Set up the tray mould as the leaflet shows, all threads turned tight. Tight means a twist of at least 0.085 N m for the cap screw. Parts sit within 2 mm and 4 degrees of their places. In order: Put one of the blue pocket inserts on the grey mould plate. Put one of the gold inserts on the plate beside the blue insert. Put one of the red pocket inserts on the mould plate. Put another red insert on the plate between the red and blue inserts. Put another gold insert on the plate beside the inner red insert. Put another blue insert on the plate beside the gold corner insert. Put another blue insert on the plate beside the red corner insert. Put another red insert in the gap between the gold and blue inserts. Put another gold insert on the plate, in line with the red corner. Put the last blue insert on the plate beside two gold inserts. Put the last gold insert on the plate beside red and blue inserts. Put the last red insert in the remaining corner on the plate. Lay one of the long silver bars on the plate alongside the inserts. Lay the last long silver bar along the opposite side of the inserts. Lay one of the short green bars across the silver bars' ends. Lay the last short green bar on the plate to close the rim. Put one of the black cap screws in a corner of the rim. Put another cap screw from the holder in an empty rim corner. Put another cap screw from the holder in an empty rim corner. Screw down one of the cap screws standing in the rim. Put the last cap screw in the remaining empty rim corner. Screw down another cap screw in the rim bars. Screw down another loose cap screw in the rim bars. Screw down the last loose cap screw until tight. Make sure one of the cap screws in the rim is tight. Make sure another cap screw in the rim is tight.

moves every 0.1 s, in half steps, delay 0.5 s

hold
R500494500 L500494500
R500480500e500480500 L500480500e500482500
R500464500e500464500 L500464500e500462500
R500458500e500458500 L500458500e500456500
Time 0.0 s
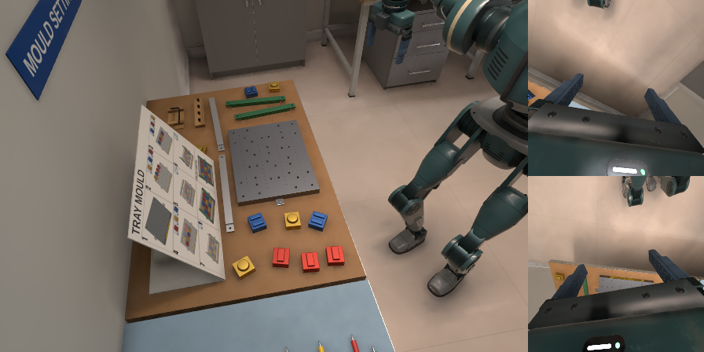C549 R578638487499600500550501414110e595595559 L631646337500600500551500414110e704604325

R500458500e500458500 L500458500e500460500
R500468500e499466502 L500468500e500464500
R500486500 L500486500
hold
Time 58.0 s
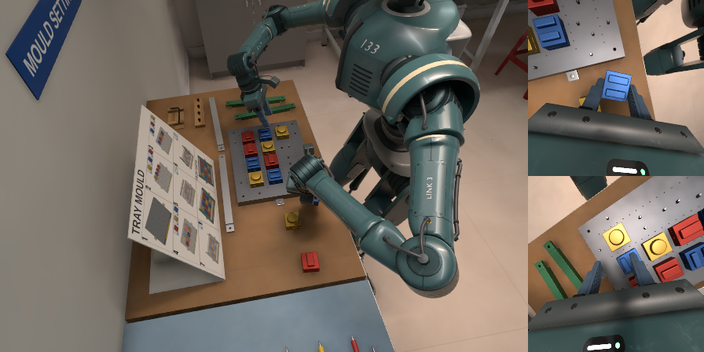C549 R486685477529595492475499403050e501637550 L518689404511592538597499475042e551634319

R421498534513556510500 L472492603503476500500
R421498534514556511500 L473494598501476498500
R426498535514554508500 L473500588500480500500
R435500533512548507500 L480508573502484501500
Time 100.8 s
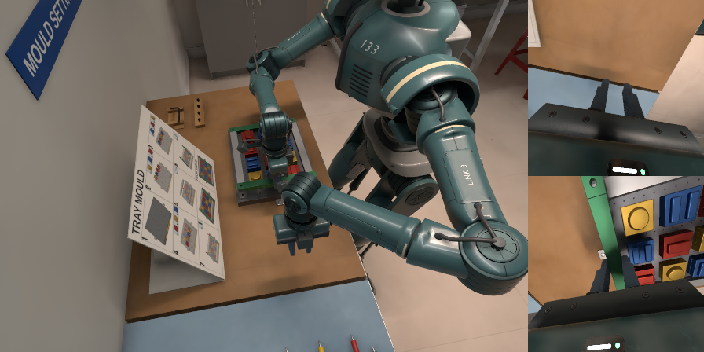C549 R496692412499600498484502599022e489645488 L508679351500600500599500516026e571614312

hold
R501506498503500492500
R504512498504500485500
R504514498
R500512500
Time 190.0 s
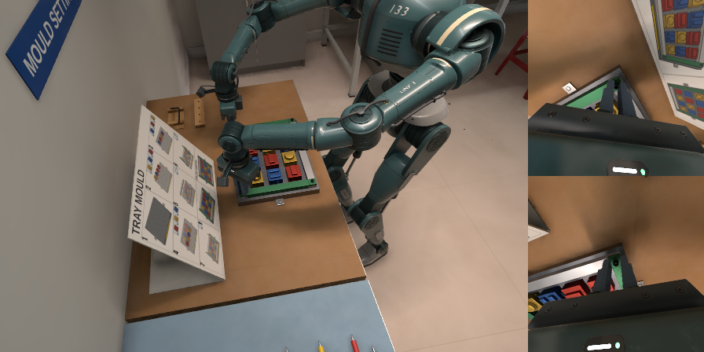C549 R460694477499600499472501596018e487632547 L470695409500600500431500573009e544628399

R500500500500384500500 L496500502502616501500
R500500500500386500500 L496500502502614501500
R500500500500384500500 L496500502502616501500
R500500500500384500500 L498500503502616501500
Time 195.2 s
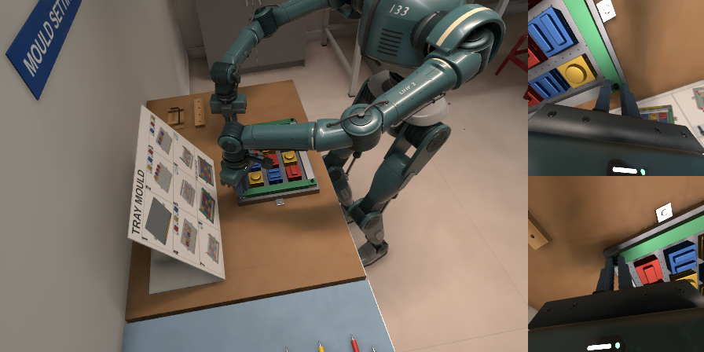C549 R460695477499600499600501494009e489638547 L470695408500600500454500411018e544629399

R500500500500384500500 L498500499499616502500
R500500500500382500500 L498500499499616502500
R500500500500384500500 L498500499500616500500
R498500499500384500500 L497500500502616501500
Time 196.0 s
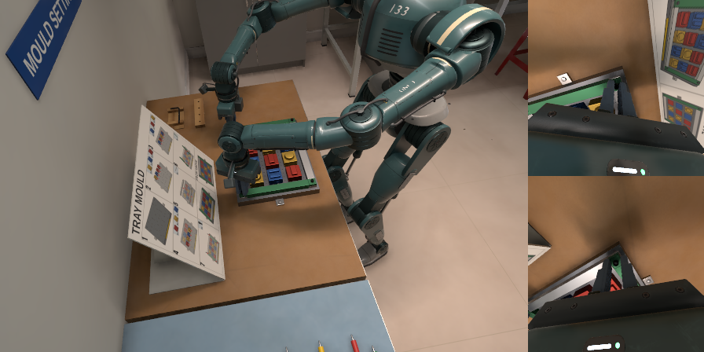C549 R460695477499600499494501600018e488633547 L470695408500600500418500557008e543628399

R500500500500386500500 L497500500500614503500
R499502502500386500500 L496500502500614503500
R500500500500384500500 L496500502500618500500
R500500500500386500500 L496500502500616500500
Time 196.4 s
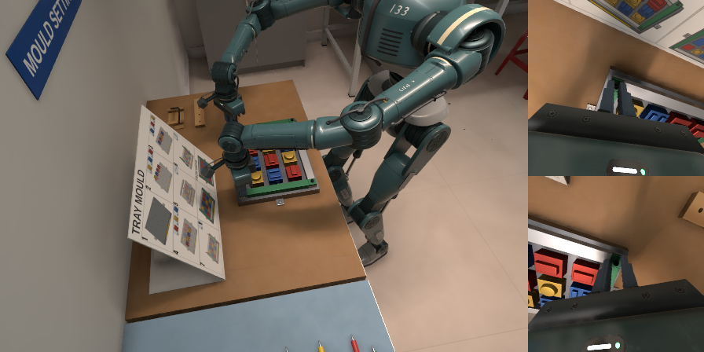C549 R460695477499600499418500558018e487630547 L470695408500600500492500600008e543627399

R498500499500386500500 L498500503502614501500
R500500500502386501500 L498500503502614501500
R500500500502384501500 L498500503502616501500
R500500500500384500500 L498500503502616501500
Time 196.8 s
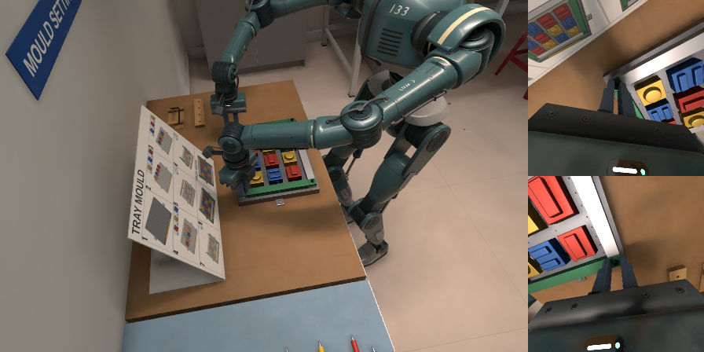C549 R460695477499600499404499474018e487629547 L470695408500600500572500569008e543627399

R500502500500384500500 L498500503502618501500
R500502500500384500500 L499500502502616501500
R500500500500384500500 L499500502502616501500
R499498502500386500500 L500500503502614501500
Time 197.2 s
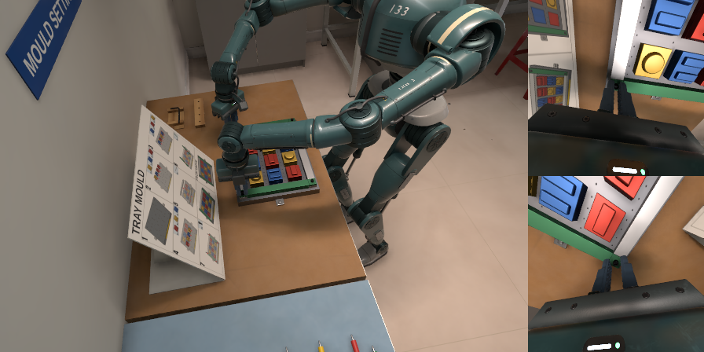C549 R460695477499600499459499409018e486627547 L470695408500600499599500489008e543626399

R499500502502392501500 L500500503500608500500
R500500500502434501500 L499500502500566500500
hold
L499500502500504500500
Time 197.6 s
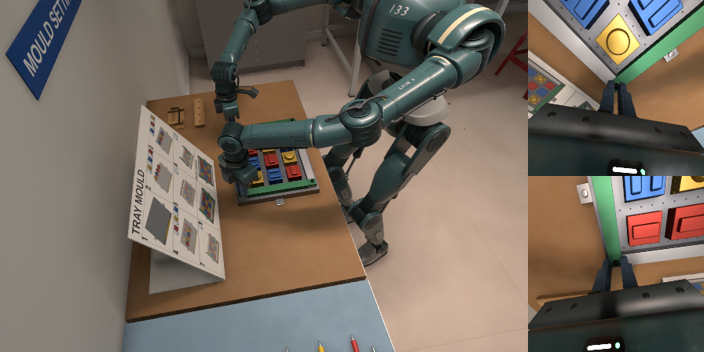C549 R460695477499600499554499416018e486626547 L470695408500600500544500410008e543626398

R500500500500500500500
hold
R500500500500508500482 L500500500500492500510
R500500500498550499500 L500500500500450500509
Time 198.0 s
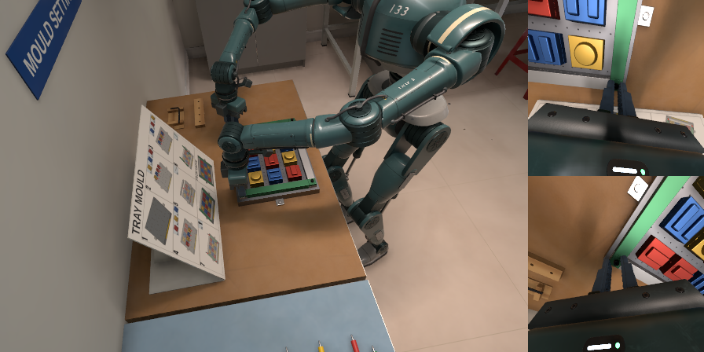C549 R460695477499600499583501444018e486625547 L470695408500600500505500400008e543626399

R500502500498594499500 L500500500500406500500
R500502500500610500500e500502497 L500500500500390500500
R500502500500616500500 L500500500500386500500
R500502500498616499500 L501500498501384498500
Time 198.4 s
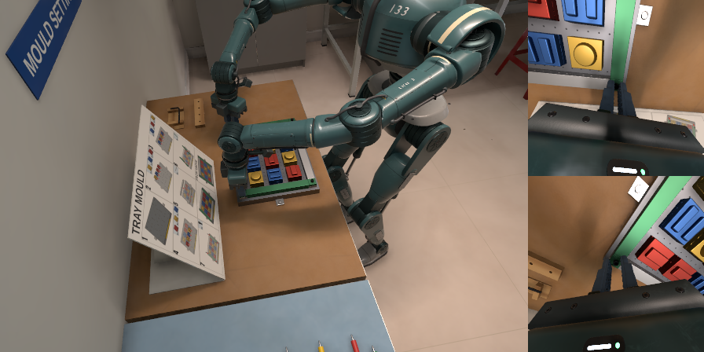C549 R460695477499600499579500438010e486625547 L470695408500600500512500401015e543626399

R500502500498614499500 L501500498501384498500
R500502500500614500500 L500502500500386500500
R500502500500618500500 L500502500498384499500
R500502500498616499500 L500500500500384500500
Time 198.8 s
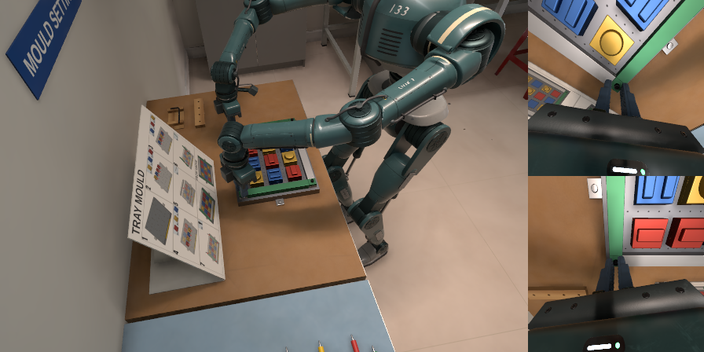C549 R460695477499600499517499401009e486626547 L470695409499600500575500434017e543626399

R498502499498616499500 L500500500500384500500
R498502499500614500500 L501500498500386500500
R498502499500614500500 L499500502500384500500
R498502499500614500500 L497500500500386500500
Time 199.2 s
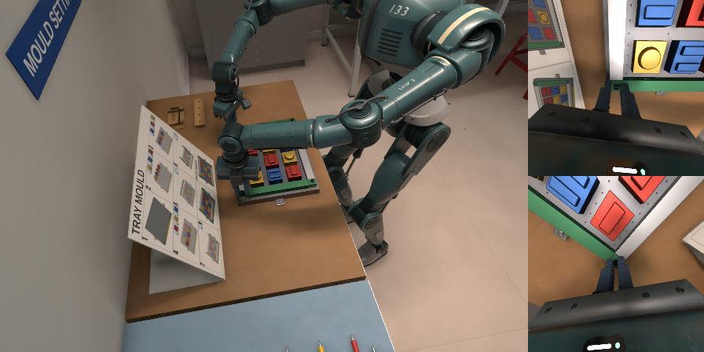C549 R460695477499600499434499425009e486627547 L470695408500600500599500516017e543626399

R498502499500616500500 L500500500500386500500
R498502499499616502500 L500500500501384498500
R498502499499616502500 L500500500501384498500e500510503
R498502499500616500500 L499500502498384499500
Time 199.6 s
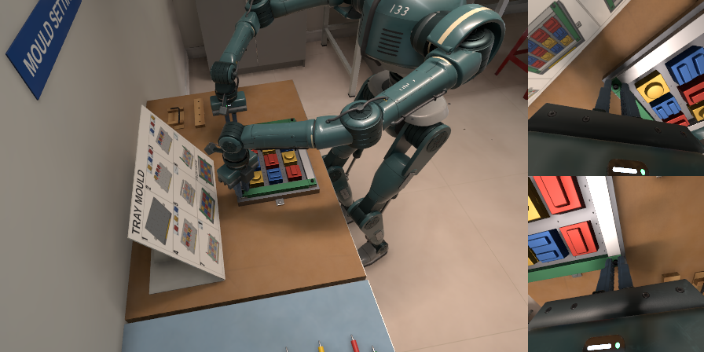C549 R460695477499600499400499503009e487629547 L470695408499600500549500587017e543627398

R498502499500616500500e501504498 L500502500498384499500
R498502499499614502500 L500502500500386500500
R498502499499616502500 L500500497500384500500
R498502499498616499500 L498500499500384500500
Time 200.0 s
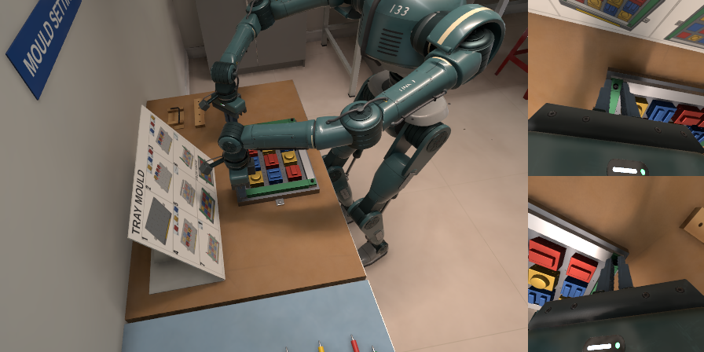C549 R460695477499600499439500579009e487632547 L470695409500600501464499593017e544628399

R498500499498614499500 L500500500500384500500
R497500500500616500500 L500500500500386500500
R497500500500616500500 L500500500501386498500
R497500500500614500500 L500500500501384498500
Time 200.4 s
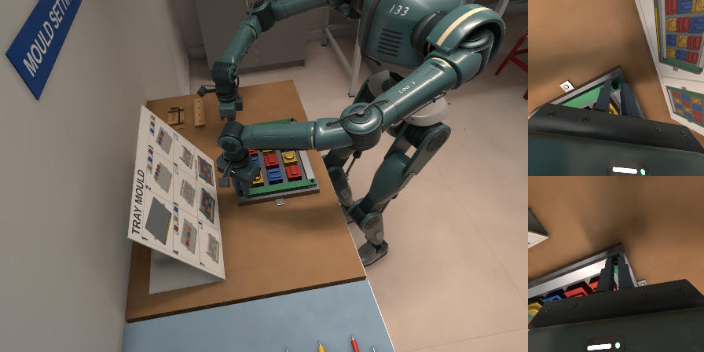C549 R460695477499600499523501597009e488633547 L470695408500600500405500531017e544629399

R498502499500608500500 L500500500500392500500
R498500499500568500500 L500502500500434500500
L500502500500478500500
R498500499500504500500
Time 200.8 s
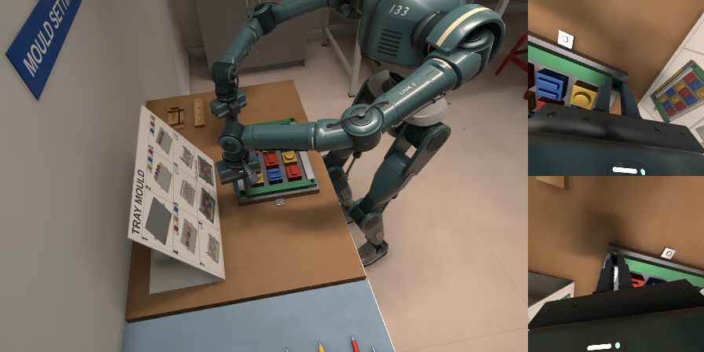C549 R460695477499600499594501534009e489636547 L470695408500600500422500437017e544630399

L500500500500500500500
hold
R497500500499490502510 L500500500500508500483
R500500500499450502509 L500500500500548500500
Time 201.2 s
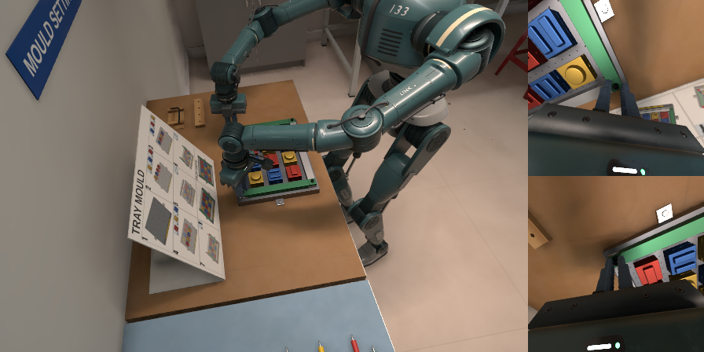C549 R460695477499600499600501494009e489638547 L470695408499600500453500412017e544630399

R500502500500408500500 L500500500500592500500
R500500500502388501500 L500500500500612500500
R500498500502386501500 L500500500500614500500
R500500500500384500500 L498500499500616500500
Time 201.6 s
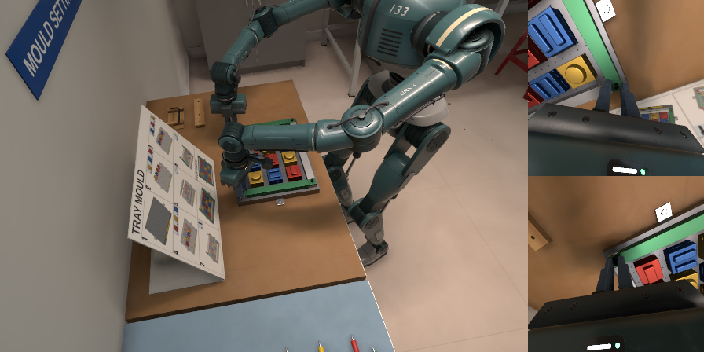C549 R459695477499600499600501495014e489638547 L470695408499600500451500413015e544630399

R499500502500384500500 L497500500500614500500
R499500502500384500500 L497500500499614502500
R501502498500384500500 L497500500500614503500
R500500500500384500500 L497500500502616501500
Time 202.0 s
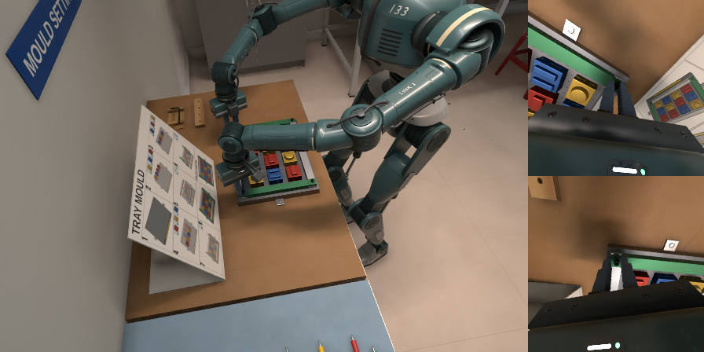C549 R460695476499600499567502574018e488635547 L470695408500600500402500482008e544629399

R500500500502386501500 L497500500502614501500
R500500500500384500500 L497500500500616503500
R500500500500384500500 L497500500500614503500
R497500500500384500500 L497500500500612503500
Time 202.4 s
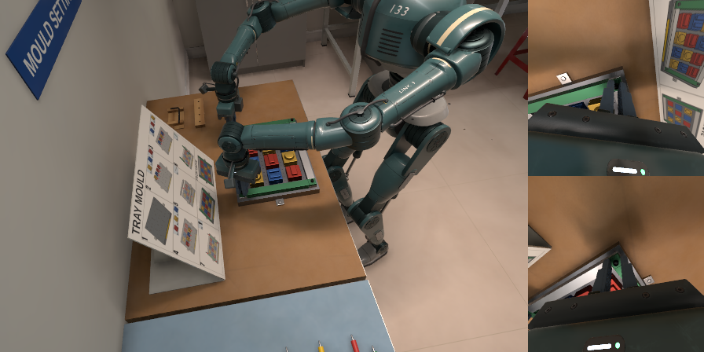C549 R460695477499600499484501599018e488633547 L470695408500600500423500564008e544628399

R500502500500384500500 L497500500502614501500
R500500500500384500500 L497500500500616500500
R500500500500384500500 L496500502499616502500
R500500500500382500500 L499500502502616501500
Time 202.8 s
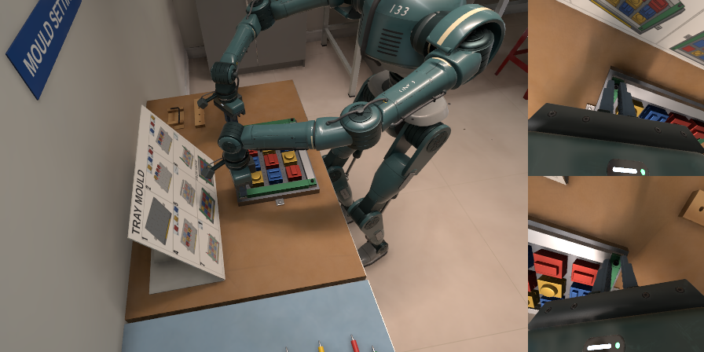C549 R460695477499600499414500550018e487631547 L470695408500600500500500600008e543628399

R500500500500384500500 L499500502502616501500
R500500500502384501500 L499500502502616501500
R500500500502386501500 L498500499500614500500
R500500497500384500500 L498500499500616500500
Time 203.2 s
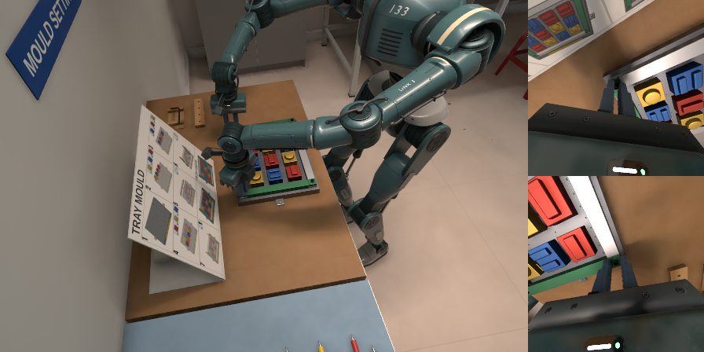C549 R460695477499600499403499476018e487629547 L470695408500600499569500572008e543627399

R498502499500384500500 L498500499499614502500
R500502500500384500500 L498500499500614503500
R500500500501384498500 L497500500502616501500
R499500502500384500500 L499500502500616500500
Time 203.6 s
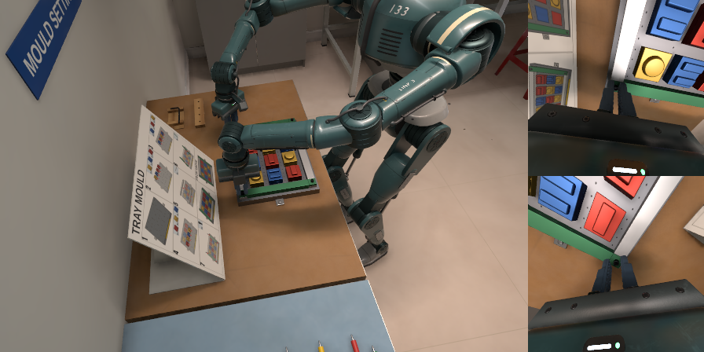C549 R460695477499600499458499409018e486627547 L470695409500600500600500493009e543627399

R499500502500392500500 L499500502500608500500
R500500500500434500500 L499500502500566500500
R501500498500478500500 L499500502500522500500
R500500500
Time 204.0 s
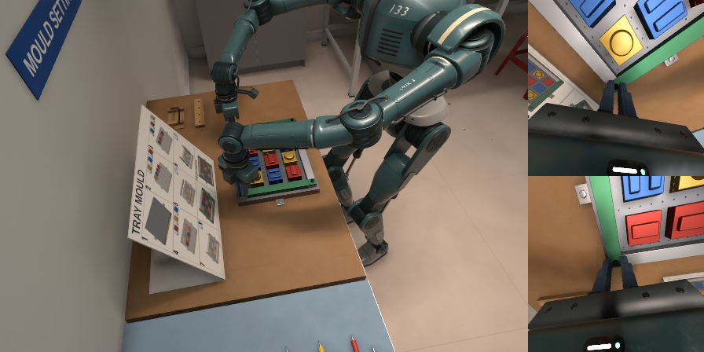C549 R460695477499600499543499410018e486626547 L470695408500600500559500419009e543626398

hold
R500500500500508500482 L502500501500500500510
R500500500500550500500 L502500501500500500509
R500500500500592500500e500500500
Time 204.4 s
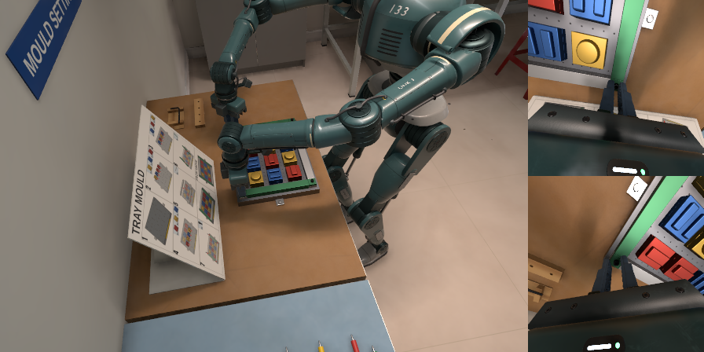C549 R460695477500600499583500444018e486625547 L470695408500600500511500401008e543626399

R499500502500612500500
R500500500500616500500 L498500499500492500500
R500500500500616500500 L500500500500454500500
R500500500500616500500 L500500500500414500500
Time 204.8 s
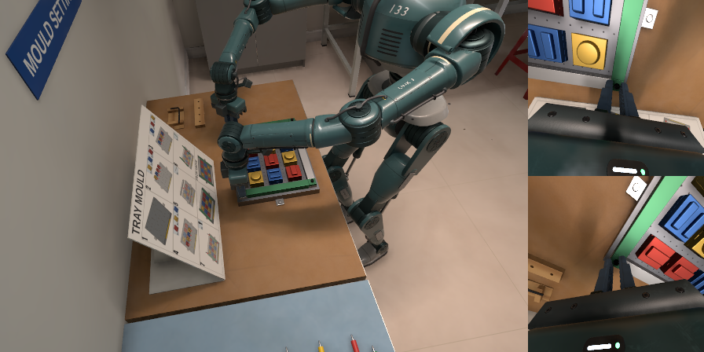C549 R460695477499600499566500424009e486625547 L470695409500600500511500401017e543626399

R500500500500616500500 L500500500500396500500
R500500500500616500500 L500500500500392500500
R500500500500614500500 L500500500500392500500
R498500499500616500500 L500500500500392500500
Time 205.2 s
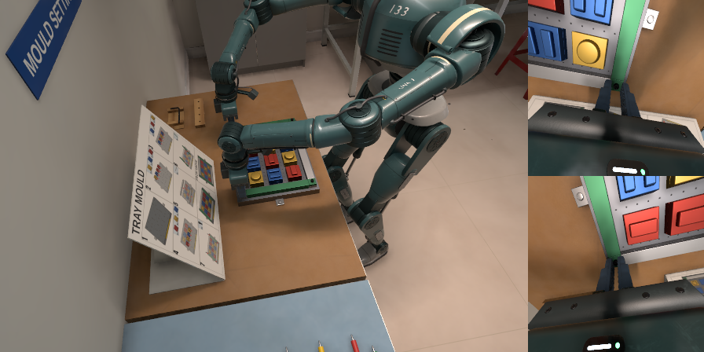C549 R460695477499600499494499400009e486626547 L470695409500600500526500404017e543626399

R498500499498616499500 L500500500500392500500
R498500499497614500500 L500500500500392500500
R498500499499614502500 L500500500500392500500
R498500499500616500500 L500500500500392500500
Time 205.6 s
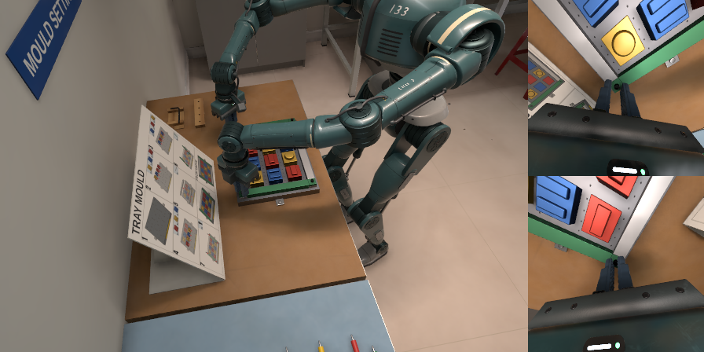C549 R460695477499600499413499451009e486628547 L470695408500600500593500463017e543626399

R498500499500616500500 L500502500500392500500
R498500499500618500500e502502501 L500502500500390500500
R498500499499618502500 L500500500500390500500
R498500499499616502500 L498500499500400500500
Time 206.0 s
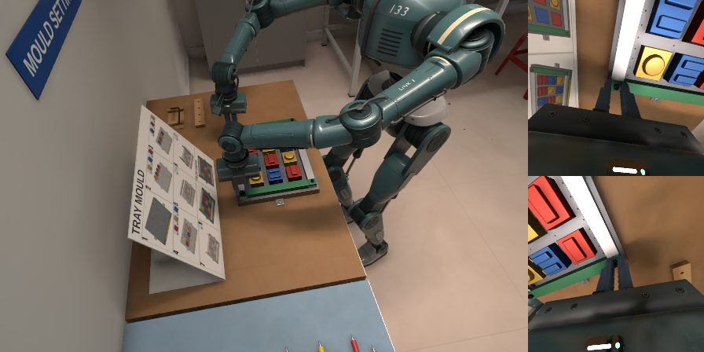C549 R460695477499600499403500525009e487630547 L470695409500600500594500533017e543627399

R498500499500616500500 L498500499500436500500
R498500499500614500500
R497500500500616500500
R497500500500616500500 L500500500500500500500
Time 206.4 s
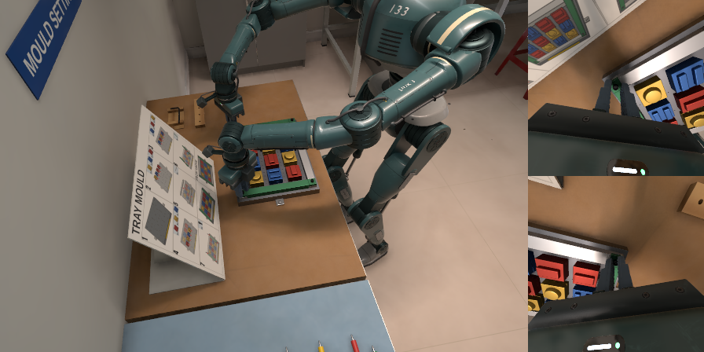C549 R460695477499600499458501591009e487631547 L470695409500600500539500592017e543627398

R497500500500616500500
R497500500500616500500
R497500500499616502500
R497500500499606502500
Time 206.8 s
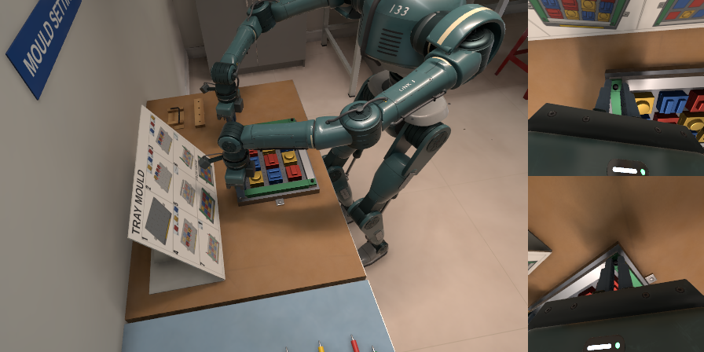C549 R460695477499600499544501590009e488634547 L470695408500600500512500599017e543627399

R497500500500566500500
R497500500500524500500
hold
hold
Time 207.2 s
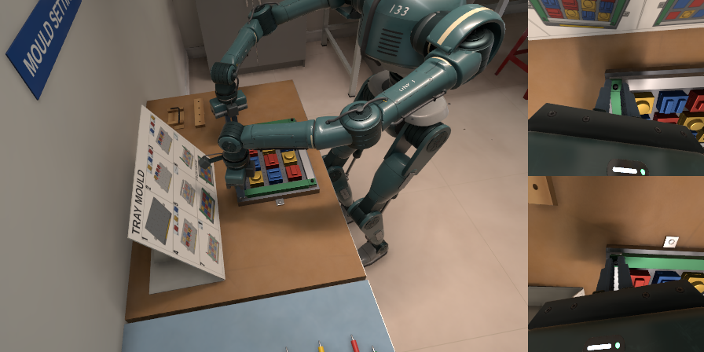C549 R460695477499600499599501513008e489637547 L470695408500600500512500599017e543627399

L500500500500500500483
hold
hold
hold
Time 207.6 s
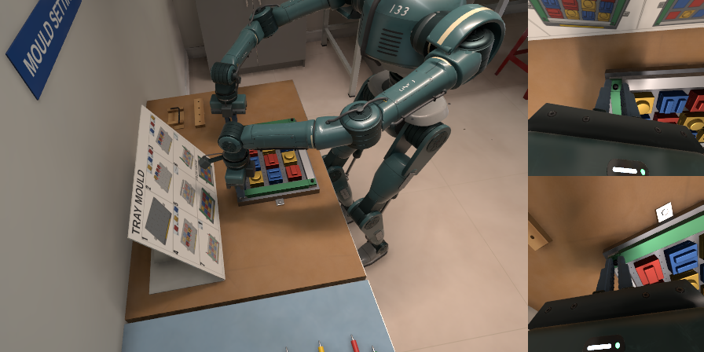C549 R460695477499600499600501493008e489638547 L470695408500600500512500599017e543627399

hold
hold
L499500502500504500500
L499500502500510500500
L499500502500518500500
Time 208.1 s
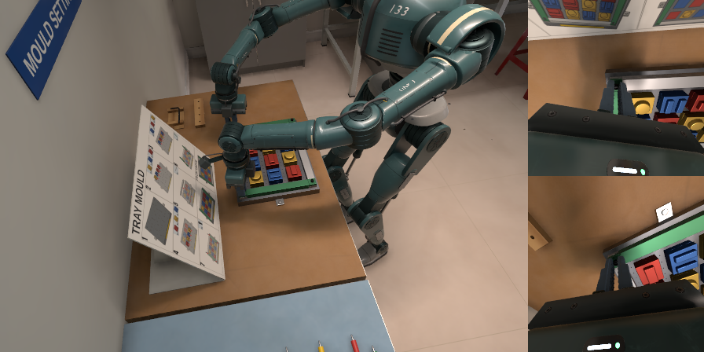C549 R460695477499600499600501493008e489638547 L470695408499600500512500599008e543627398

R500500500500500500500 L500500500500498500500
hold
hold
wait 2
R500500500500450500510 L500500500500548500500
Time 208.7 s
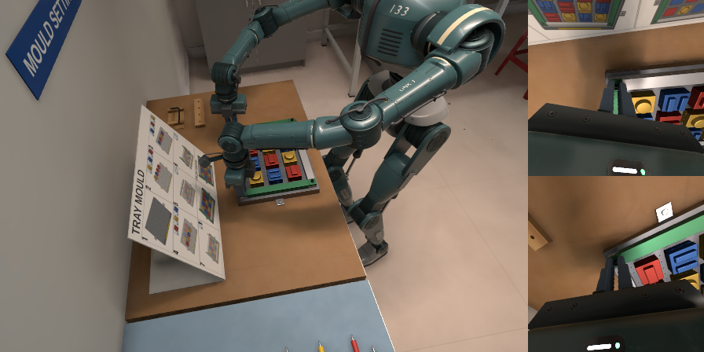C549 R460695477499600499600501493008e489638547 L470695408500600500519501598008e543627399

R500500500500402500509 L502502501501598498500
R500500500500386500500 L502502501500614500500
R499500502500384500500 L500502500500610500500
R500502500500384500500 L500500500501590498500
R500500500500384500500 L500500500500566500500
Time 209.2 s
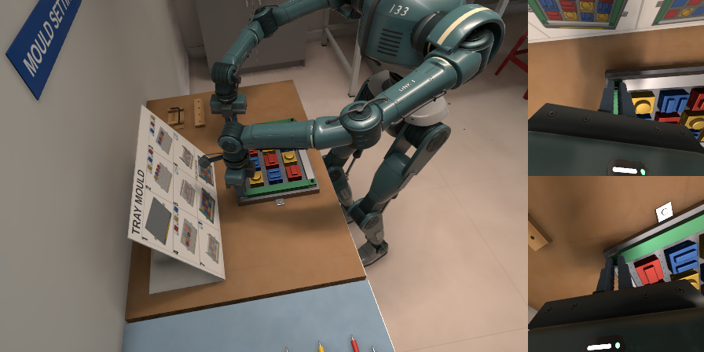C549 R460695477499600499600501497008e489637547 L470695408500600500519501598009e543627399

R500500500500386500500 L500500500500550500500
R500502500500386500500 L500500500500540500500
R500500500500386500500 L500500500500524500500
R500500500500384500500
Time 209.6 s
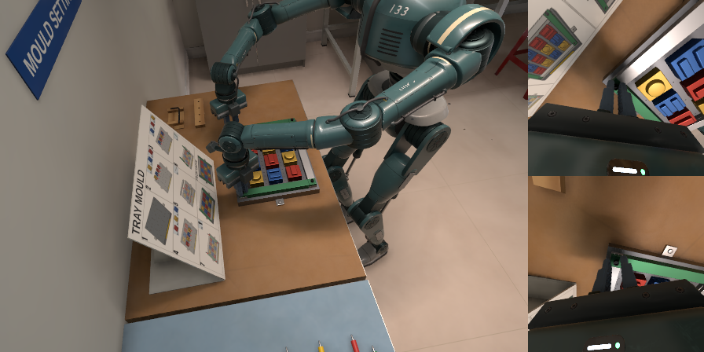C549 R460695477499600499566501575017e488635547 L470695408500600500585500553008e543627399

R500500500500384500500
R500500500500384500500
R500500500500384500500
R500502500500386500500
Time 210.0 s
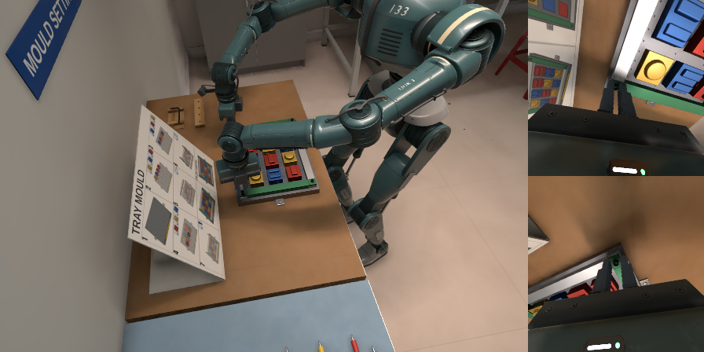C549 R460695477499600499473501596017e488632547 L470695409500600500598500520009e543626399

R500500500500384500500
R500500500500384500500
R500500500500384500500
R501500498500384500500
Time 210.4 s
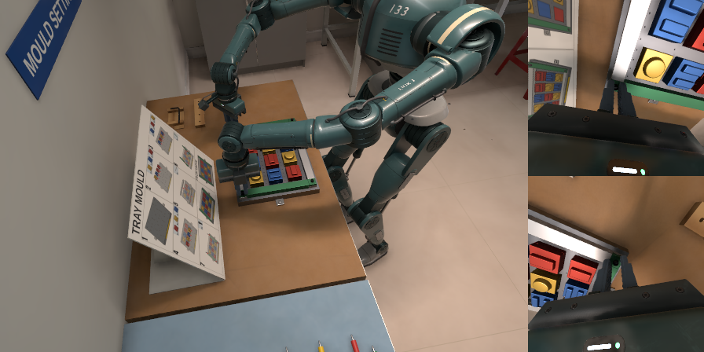C549 R460695477499600499414500550017e487630547 L470695409500600500598500519009e543626399

R500500500500384500500
R500500500500384500500
R498500499500384500500
R500500500501384498500
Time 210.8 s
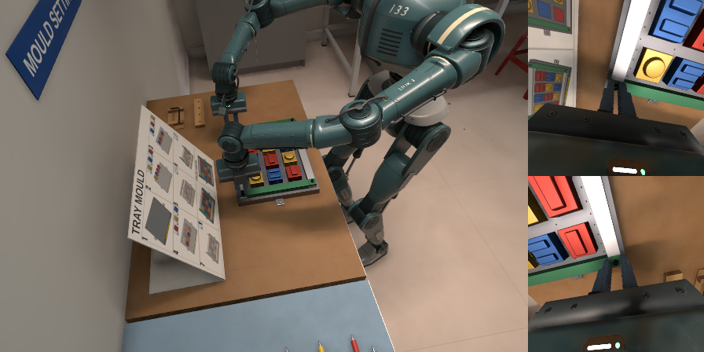C549 R460695477499600499411499455017e486628547 L470695409500600500598500519009e543626399

R500500500501384498500
R500500500500384500500
R500500500500384500500
R500500500500394500500
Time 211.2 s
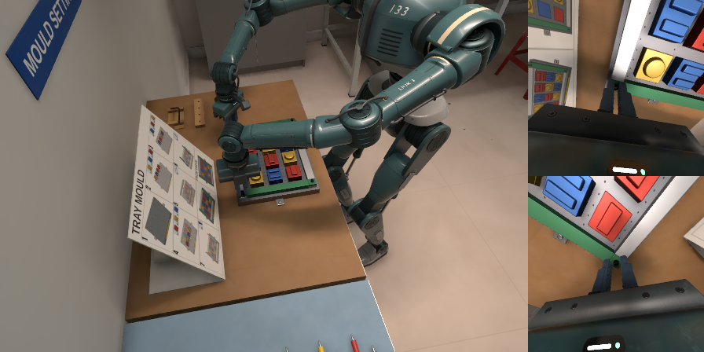C549 R460695477499600499468499405017e486627547 L470695409500600500598500519009e543626399

R498500499500434500500
R500500500500476500500
R500502500500496500500
hold
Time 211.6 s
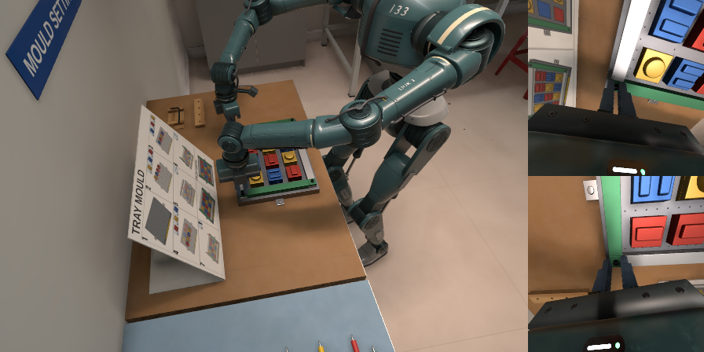C549 R460695477500600499562500422017e486625546 L470695409500600500598500519009e543626399

hold
hold
hold
R500500500500500500483 L500500500500500500513
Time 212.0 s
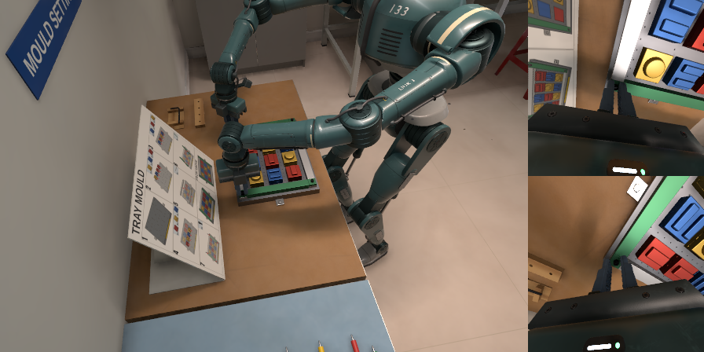C549 R460695477500600499583500444017e486625546 L470695409500600500598500519009e543626399

hold
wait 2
R500500500500528500500 L502490501500498500500
R500500500500574500500 L504472501500492500500
R500500500500604500500 L523464503500472500500
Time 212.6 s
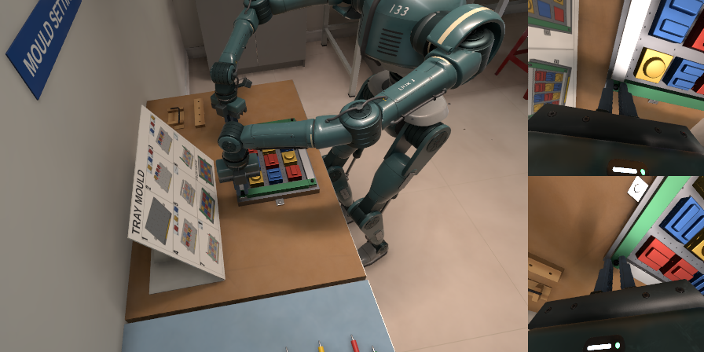C549 R460695477500600499583500444009e486625546 L470695409500600500598500519020e543626399

R500500500500614500500 L551472507500444500500
R500500500500616500500e500500500 L571484511500426500500
R500500500500614500500 L578492514501420498500
R500500500500616500500 L581498514501416498500
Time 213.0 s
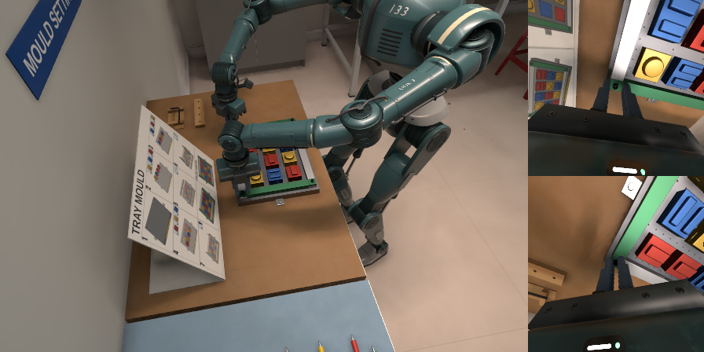C549 R460695477500600499557500418009e486625546 L471691409500600500597500525022e544625397

R500500500500616500500 L580502512500416500500
R500500500500616500500 L581504514501416498500
R500500500500616500500 L581504514501416498500
R500500500500614500500 L578504514501418498500
